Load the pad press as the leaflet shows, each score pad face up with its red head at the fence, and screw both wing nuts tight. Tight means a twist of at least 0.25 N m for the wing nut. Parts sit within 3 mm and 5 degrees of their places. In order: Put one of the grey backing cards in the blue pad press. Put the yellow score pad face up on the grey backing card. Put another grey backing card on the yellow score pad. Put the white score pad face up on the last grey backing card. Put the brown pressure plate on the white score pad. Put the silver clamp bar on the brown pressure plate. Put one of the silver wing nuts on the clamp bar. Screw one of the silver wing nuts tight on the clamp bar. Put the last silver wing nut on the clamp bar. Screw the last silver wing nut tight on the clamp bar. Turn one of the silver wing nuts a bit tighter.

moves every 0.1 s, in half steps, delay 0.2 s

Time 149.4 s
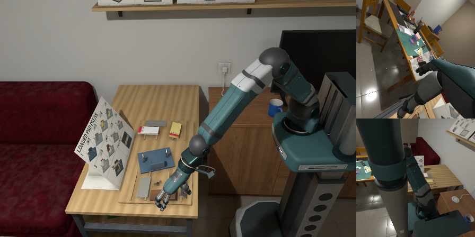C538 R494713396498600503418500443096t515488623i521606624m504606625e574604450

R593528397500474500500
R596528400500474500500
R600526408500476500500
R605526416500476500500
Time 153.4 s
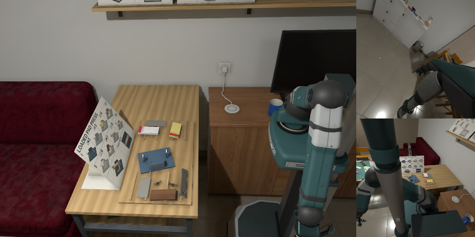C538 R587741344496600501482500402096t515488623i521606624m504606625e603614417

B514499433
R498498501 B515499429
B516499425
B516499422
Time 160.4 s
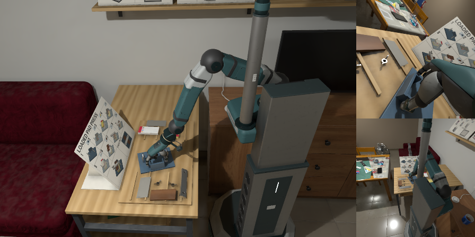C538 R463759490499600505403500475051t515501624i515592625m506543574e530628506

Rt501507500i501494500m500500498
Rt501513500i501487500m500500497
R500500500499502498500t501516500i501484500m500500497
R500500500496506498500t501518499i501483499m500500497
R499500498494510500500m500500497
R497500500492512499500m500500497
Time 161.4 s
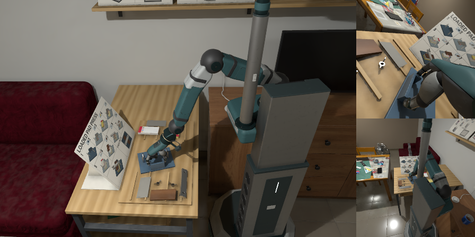C538 R462759490500600498401500484042t510507624i515584625m506544568e530628506

R495500504486520499500t512519500i500486499m500500497
R495500504487518501500
R494500505487518501500t514519500i499486499m500501498
R494500505487518501500t516519500
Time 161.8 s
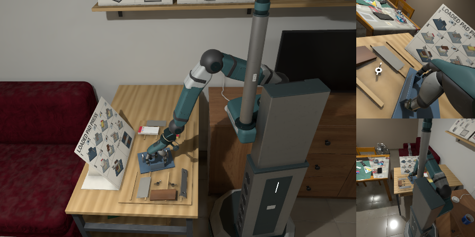C538 R462759489501599489400500496043t508506624i516584626m506544565e530629507

R494500505490516501500
Rt518519500
hold
hold
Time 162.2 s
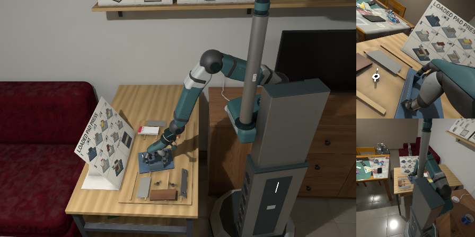C538 R461759488499598481400500507043t506506624i516584626m506545563e530629507

Rt520528497i499478497
Rt521533495i500473495
R498500510496508501500t521534495i500472495
R501500513493512501500t519533495
R502500514490514501500
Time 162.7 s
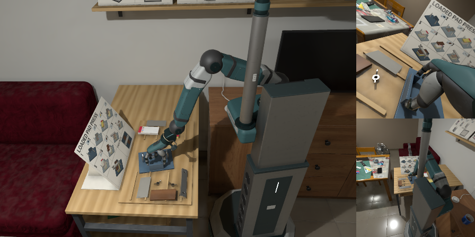C538 R461759488499598481400500507042t509507624i516584626m506545563e530629507

R502500517490516501500
R501500520490518501500
R501500520489518502500
R503500519489518502500
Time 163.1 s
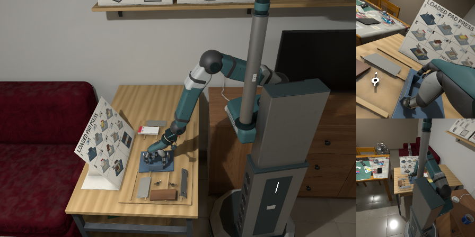C538 R461759488496597476401500514042t513508624i515585625m506545563e529629507

R502500517489518502500
R502500517489516502500
R502500517489516502500
R502500517489516502500t516532494
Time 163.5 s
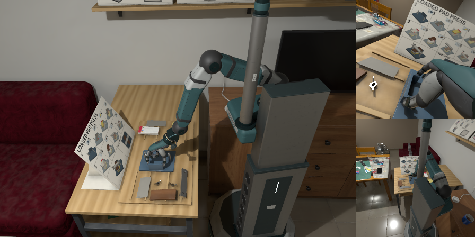C538 R462759489491594468403499524042t513508624i515585625m506545563e529630508

R502500517491512502500
R500500516494508500500
hold
hold
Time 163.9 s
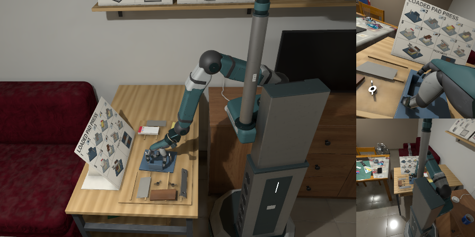C538 R462759489487592463405499530042t513508624i515586625m506545563e529630508

R499500517t512524498i501477498
Rt505508500i500492500
Rt500499500i500501500
Rt500497500i499503500
Rt499496500i499505500
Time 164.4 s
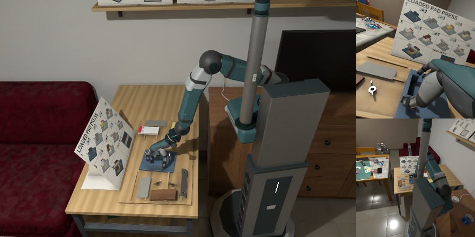C538 R462759489488592463405500531043t513507624i516587626m506545563e529630508

Rt500492500i499508500m500499505
Rt501493500i499504500m500498507
Rt502497500m500498508
R500498500i500499500m500500506
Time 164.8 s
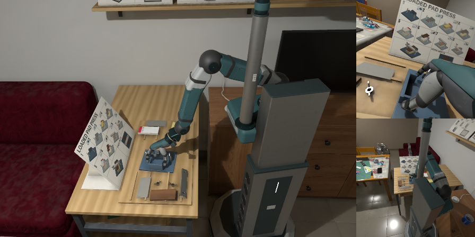C538 R462759491487592463405500533053t513501624i515594626m506544565e529630509

R500490500t501502500m500501504
R500482500500500500500m500501503
R500470497503498497500t500505501i500496501m500500501
R502464490505494493500t500501500i500501500m500500501
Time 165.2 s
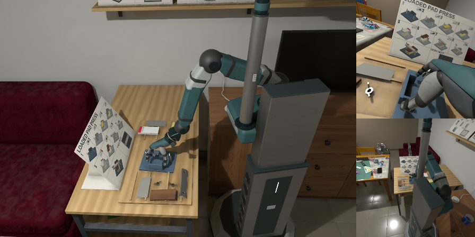C538 R462758491487592463405500533053t515500624i515593626m506543573e529629509

R503466476511484482500t500504500i500497500m500500499
R505474464517476474500t500509500i500492500m500500497
R506480455519472470500t501515500i501485500
R505490454518472471500t500496500i500503500m500500501
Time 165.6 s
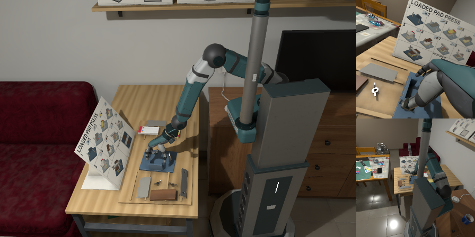C538 R463751487498595468403507525049t515504625i515591626m506543574e532623508

R504512462513476478500i500508499m500500503
R502532472508484485500
R501536483
R501532492502498499500
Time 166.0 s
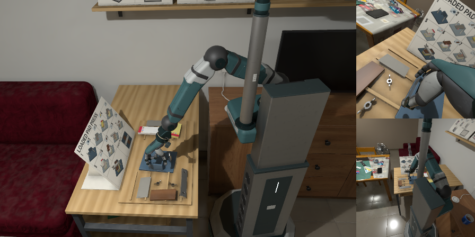C538 R464753479522596482403524508049t515503625i515591625m506543574e532625503

R500518497i500501500
hold
R502500499500500500500
hold
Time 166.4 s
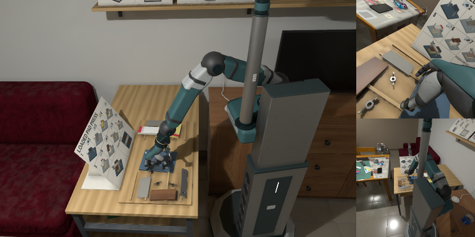C538 R464757478523596482403524507052t515501625i515592625m506543574e531629502

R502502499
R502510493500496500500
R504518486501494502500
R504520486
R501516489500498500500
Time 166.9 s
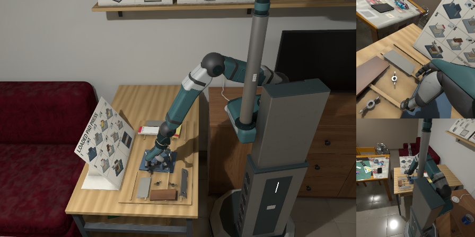C538 R465759476523596483403524505052t515501625i515593625m506543574e530630501

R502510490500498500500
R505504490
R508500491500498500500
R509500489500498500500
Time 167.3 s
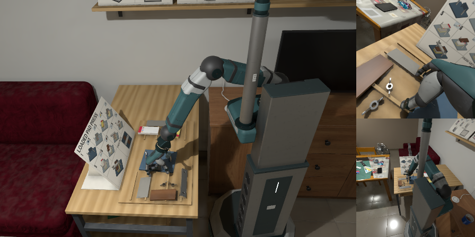C538 R465762474523596484403524503052t515501625i515593625m506543574e530632499

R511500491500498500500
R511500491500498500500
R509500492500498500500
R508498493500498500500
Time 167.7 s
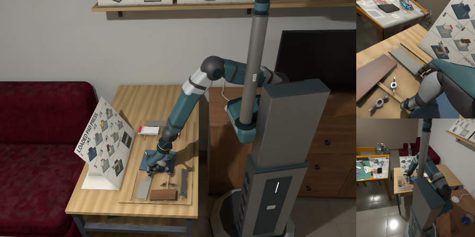C538 R467762473524596484403524502052t515501625i515593625m506543574e530632498

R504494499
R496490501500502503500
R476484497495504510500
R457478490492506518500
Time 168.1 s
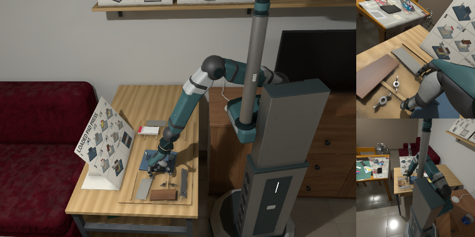C538 R468761472523596484403523501052t515501625i515593625m506543574e531631498

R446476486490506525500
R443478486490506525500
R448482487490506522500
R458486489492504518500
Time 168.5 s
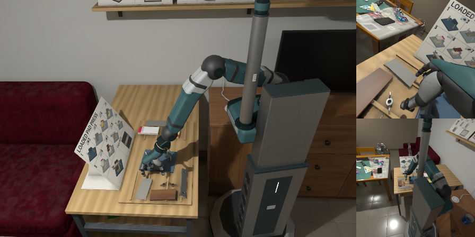C538 R458756469509597477401510504052t515501625i515593625m506543574e531631498

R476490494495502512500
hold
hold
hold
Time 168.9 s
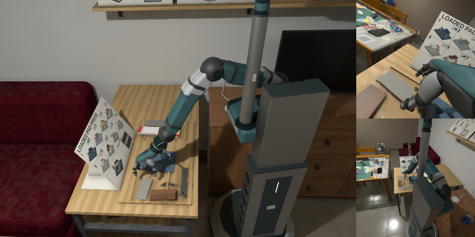C538 R450754467498596472400500506052t515501625i515593625m506543574e530633498

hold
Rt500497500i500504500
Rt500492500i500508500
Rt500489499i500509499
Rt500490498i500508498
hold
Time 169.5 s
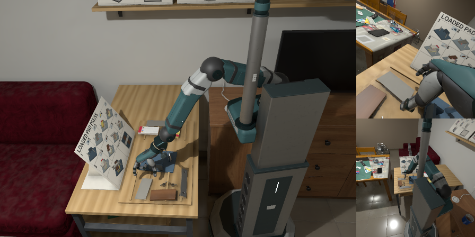C538 R451754467498596472400500506058t515498625i515597625m506543574e530633498

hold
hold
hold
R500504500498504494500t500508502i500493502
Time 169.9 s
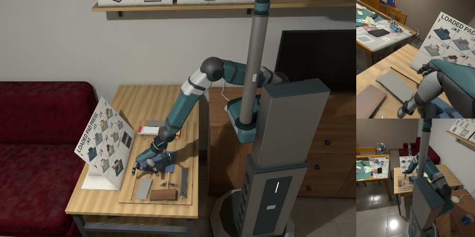C538 R451754467498596472400500506071t515488623i515605623m506543574e530633498

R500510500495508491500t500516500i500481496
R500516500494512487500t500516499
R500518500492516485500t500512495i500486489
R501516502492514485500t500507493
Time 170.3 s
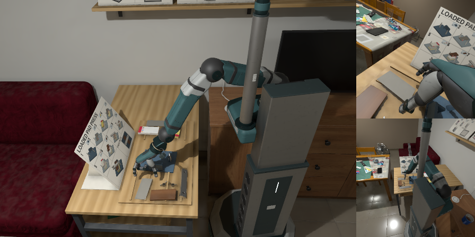C538 R451755467501596470401504510053t515499624i515591623m506543574e529634498

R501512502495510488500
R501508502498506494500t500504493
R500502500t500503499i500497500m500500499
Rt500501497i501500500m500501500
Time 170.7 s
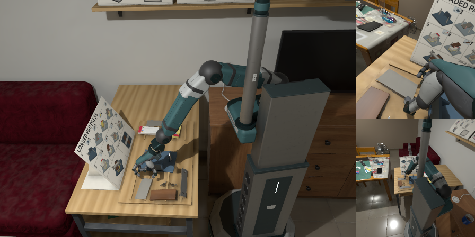C538 R451759467507594466403515519039t515509617i515582614m506543574e528637498

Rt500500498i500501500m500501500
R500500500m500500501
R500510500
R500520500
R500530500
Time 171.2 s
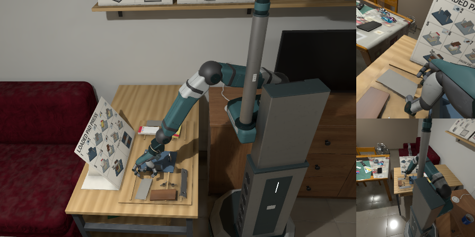C538 R451759467507594466403514519037t515511613i515583614m506544575e528638498

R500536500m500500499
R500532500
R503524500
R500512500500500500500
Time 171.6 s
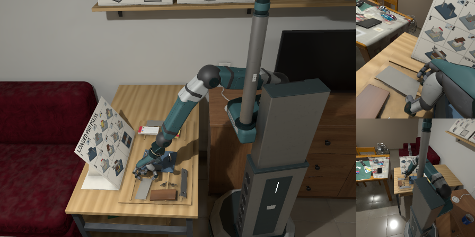C538 R451766467507594466403515519037t515511613i515583614m506544574e526643497

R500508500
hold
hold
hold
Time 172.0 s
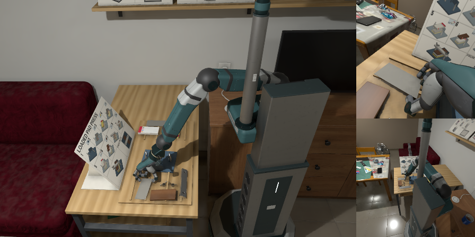C538 R451768467507594466403514519037t515511613i515582613m506544574e526645497

Rt502511494i502489495
Rt500502500i500498500
Rt500504500i500497499m500500498
Rm500500497
Rt500504499i500497499m500500497
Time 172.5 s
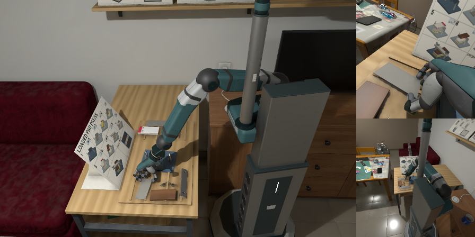C538 R451768467507594466403514519030t516515610i516578611m506544574e526645497

Rt500504499i500496499m500500497
Rt500505499m500500497
Rt500505499i501495498m500500497
R500498500t500506499i501494498m500500497
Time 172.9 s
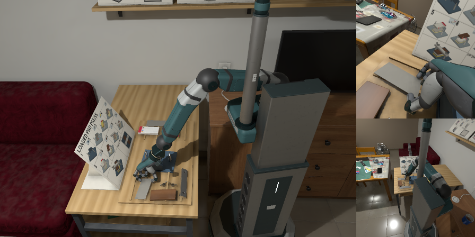C538 R451768467507594466403515519031t515515611i515578612m506544570e526645497

R500494500i501493498m500500497
R503484500m500500497
R500472500m500500497
R500468500
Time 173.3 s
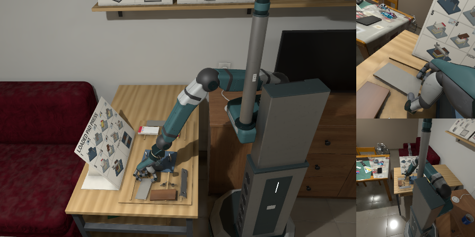C538 R451767467508594466403515519030t515516611i516578611m506544566e526644497

R500466500m500501498
R500474500
R500486500
hold
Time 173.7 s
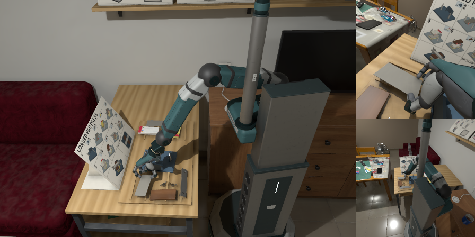C538 R451760467507594466403515519030t515516611i516577611m506545563e528638498

hold
R500484500
R500462500
R501432502
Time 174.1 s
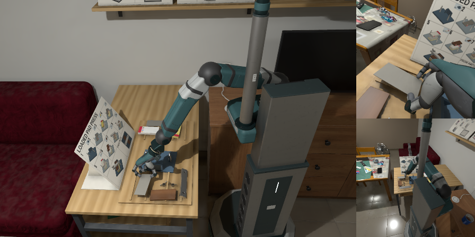C538 R451759467507594466403515519030t515516611i516577611m506545563e528637498

R503412503
R505408512
R510418526504498502500
R518444554508496503500
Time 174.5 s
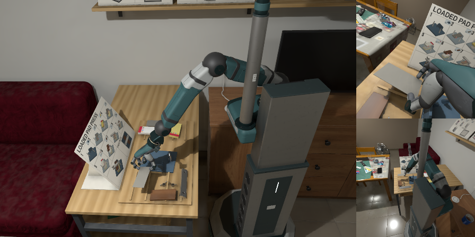C538 R451744467507594466403514520030t515516611i516577611m506545563e532628499

R524472580511494504500
R530490596514494507500
R531498603514494507500
R534500606515494505500
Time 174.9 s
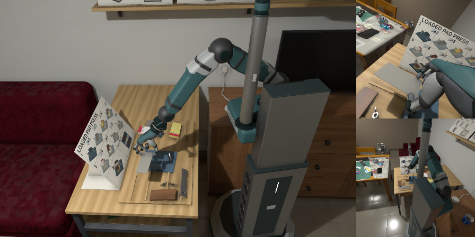C538 R455734481505596472402510517030t515516611i516577611m506545563e538616505

R534500606517496504500
R531506603517496504500
R528516595514498504500
R521540572511498504500
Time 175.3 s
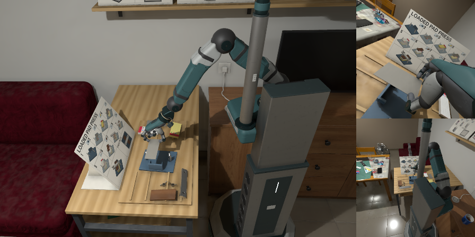C538 R462734504501599483401503515030t515516611i516577611m506545563e541610514

R514566546508498501500
R507588523
R501592510
R501574504
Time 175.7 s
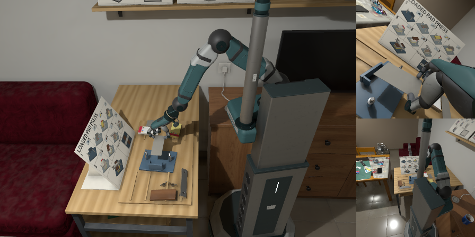C538 R466747517500600491401501513030t515516611i516577611m506545563e536617521

R501548502
R501522502
hold
hold
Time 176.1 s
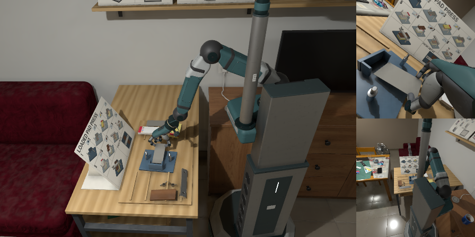C538 R466759517500600491401501513030t515516611i516577611m506545563e530626522

hold
R503504500497504503500
R506508500494508502500
R508512501493510501500
R508514501492512499500
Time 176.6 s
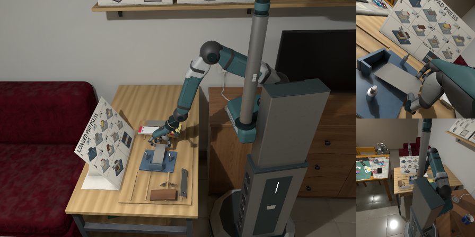C538 R466759518499600490401500515030t515516611i516577611m506545563e530626522

R506510495493508501500
R502504490
R501500492498500501500
R502500496
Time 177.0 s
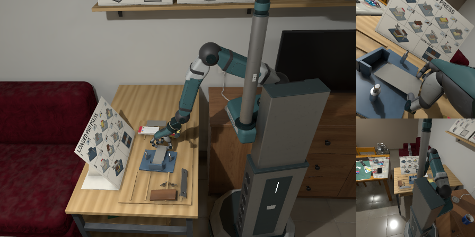C538 R467762517497599485402501522030t515516611i516577611m506545563e529628522

hold
R503500497
R500498494502498499500t501506498
R494496490502494499500
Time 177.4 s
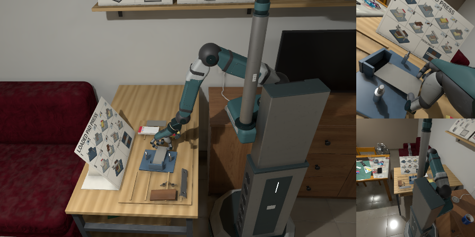C538 R467762516497599484402500522030t515516611i516577611m506545563e529628521

R488496486504490499500
R487496485506490500500
R491502484504492499500
R494510487502494499500
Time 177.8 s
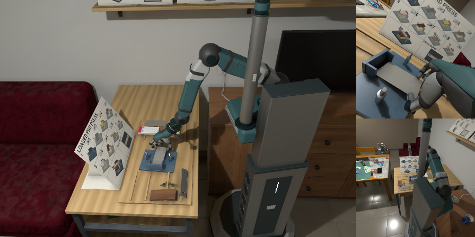C538 R466762514498599486402501518030t516516610i515577611m506545563e529628520

R496520493
R499526498
R500522500
R502514499
